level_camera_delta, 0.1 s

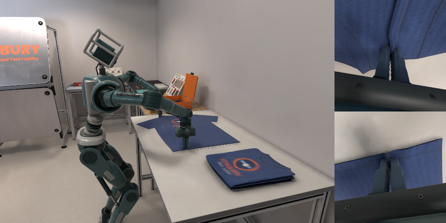R 103 566 1175, -1 100 0, -96 -1 -27, 5. L -65 567 1770, 1 100 1, -96 1 -27, 5. Base. Camera 581, 0 28 96, 100 1 0

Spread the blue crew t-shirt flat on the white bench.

R499502499500500500501 L500502500500500500501 B500500500
